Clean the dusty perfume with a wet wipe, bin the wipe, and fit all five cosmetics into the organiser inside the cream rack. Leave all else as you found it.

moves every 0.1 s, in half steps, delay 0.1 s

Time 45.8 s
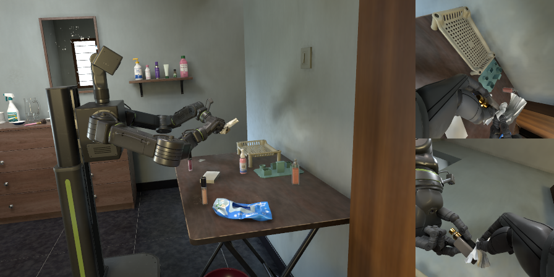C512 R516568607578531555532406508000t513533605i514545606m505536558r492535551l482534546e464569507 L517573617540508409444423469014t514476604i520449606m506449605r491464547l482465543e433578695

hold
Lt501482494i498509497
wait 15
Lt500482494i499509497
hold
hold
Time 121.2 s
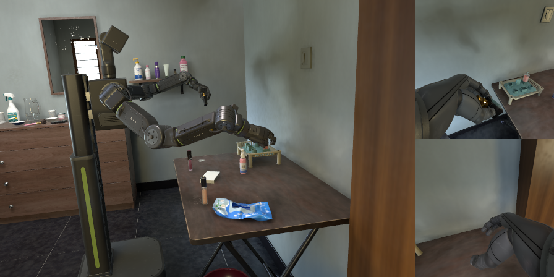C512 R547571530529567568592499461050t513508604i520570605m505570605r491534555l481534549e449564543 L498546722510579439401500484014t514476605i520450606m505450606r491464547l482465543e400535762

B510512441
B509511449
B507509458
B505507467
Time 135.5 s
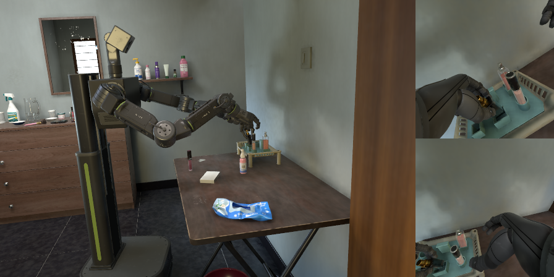C512 R548571616522575562591507459056t513505604i520574605m505573605r492534555l482533550e452566568 L550593652523595480403520485014t514476605i521450606m506450606r491464547l482465543e464553713

L495506502t503479493i496513495m499507497
L494504503
L493500505
L493500505502500501500
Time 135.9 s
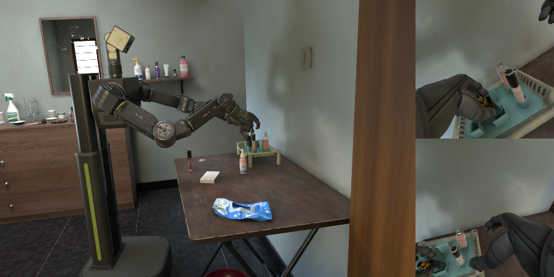C512 R548571616522575562591507459056t513505604i520574605m505573605r492534555l482533550e452566568 L550594652523595480403520485014t515476605i519449606m505450606r491464547l482465543e464553713

L497502501505500507500
L504504497508500515500
L510508494511500522500
L514510491513500527500
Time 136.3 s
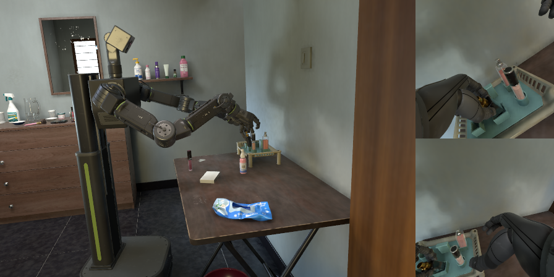C512 R548571616522575562591507459056t513505604i520574605m505573605r492534555l482533550e452566568 L550595652518597483402515485014t515476605i519449606m505450606r491464547l482465543e465553712

L514514491514500525500t501480492i499513495
L512516490513500523500
L507516495509500514500
L501514498
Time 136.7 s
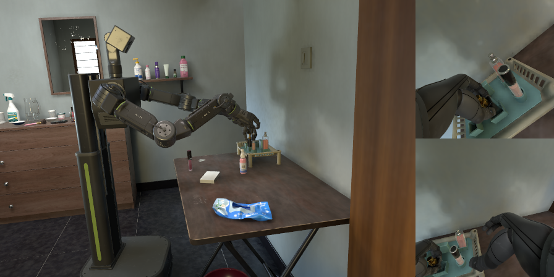C512 R548571616522575562591507459056t513505604i520574605m505573605r492534555l482533550e452566568 L552599651502600491401501486014t514476605i519449606m505450606r491464547l482465543e468549701

L497510501
L496508503
hold
hold
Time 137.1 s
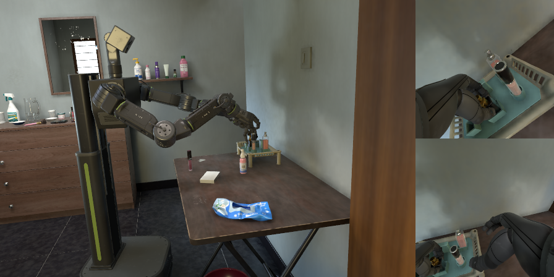C512 R548571616522575562591507459056t513505604i520574605m505573605r492534555l482533550e452566568 L552601651501600492401500486014t514476604i519449606m505450606r491464547l482465543e468549698

hold
R488498489501502498500 L497496501t500485495i499510496m500505498
R477498475501502494500 L497494501t500495499i500503499m500502499
R464498457504504488500 Lt500501500i500499500m500499500
R456498446506504485500 Li499498500m500499500
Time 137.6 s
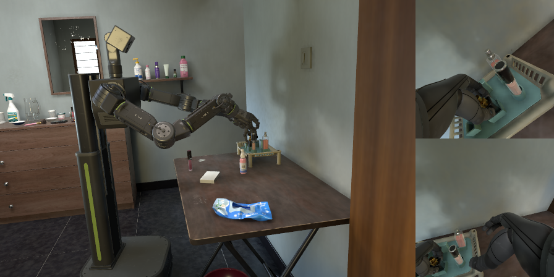C512 R546571614524575562591506458056t513505604i520574605m505573605r492534555l482533550e451568567 L552601651501600492401500486014t514477604i520450605m505449606r491464547l482465543e468549698

R449498438506506485500 Lt501501500i499498500m500498500
R446498434504506484500 L497494501t500502500i500498500m500498500
R444500435504508484500 L497474501t500505500i500493500m500493500r500501501l500501501
R441498436505508487500 L496450500t499510500i500488500m500488500r500500503l500501503
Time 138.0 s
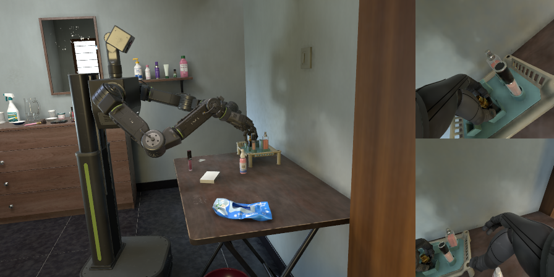C512 R538571603533571563589499455056t513505604i520574605m505573605r492534555l482533550e441574557 L552600651501600492401500486019t514478605i519447606m505447606r491464547l482465543e468549698

R438498441506510489500 L494434495497498501500t499514500i500484500m500484499r500502505e508470506
R435496444504512493500 L495430484492498498500t499517500i501483500m500482499r500501503l501502503e511468501
R433498447503514495500 L500432457482494495500i501487500r500502503l501502503
R430496448502514496500 L504436430472490492500t500506500m500492500r500501503
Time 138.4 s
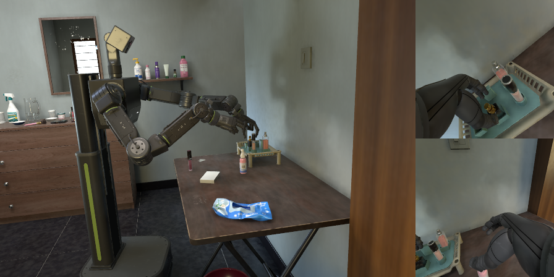C512 R528571592542566562586493449056t513505604i520574605m505573605r492534555l482533550e428579548 L552590649502599490401500485048t513492605i519431606m505431606r491466551l482466546e469545700

R428496452500516500500e436502458 L499444410464488491500
R426494455501518503500 L491456403460486491500l500500501
R426494460499520506500 L471480408456486489500r500500502
R424494465500520509500 L450504418456486489500
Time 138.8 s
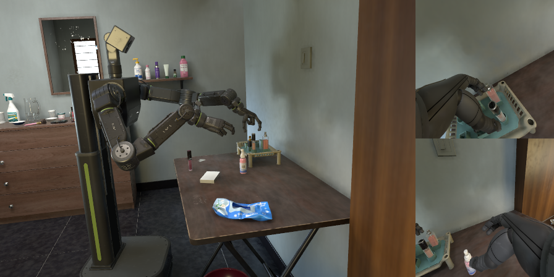C512 R516570583549565558580493441056t513505604i520574605m505573605r492534555l482533550e416580540 L552580634508595471402502478062t513498605i520424606m505424606r492467554l482468549e470543694

R423494470499520511500e453488469 L427530433457486487500l500499501e482564527
R426494473499520511500e458468456 L410552443461488489500
R437494479499518511500e468454449 L409570446464490491500
R450496483499516511500e479452453 L419578443468490492500
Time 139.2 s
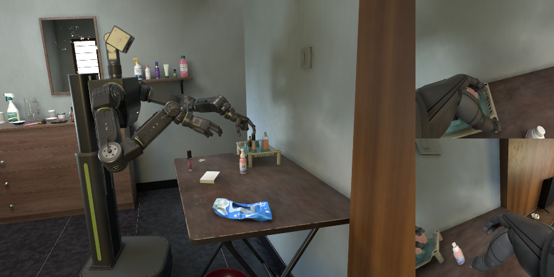C512 R503569576552568552573497431056t513505604i520574605m505573605r492534555l482533550e406578534 L542584620518584449405502469062t513498605i520423606m505424606r492467556l482467550e467553697

R469496491e491466470 L451576443478494495500
L478566451486496497500
L494542468
R497498501499500502500
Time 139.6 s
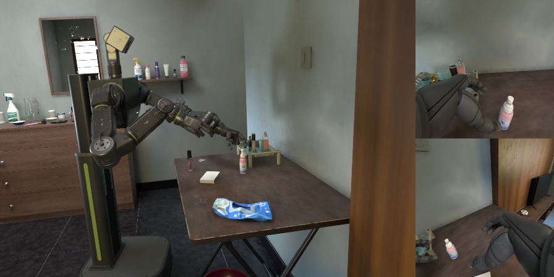C512 R496569574553570548567500426056t513505604i520574605m505573605r492534555l482533550e403572528 L532597609524575438406500465062t513498605i520423606m505424606r492467556l482467550e461565694

hold
R496498503
hold
hold
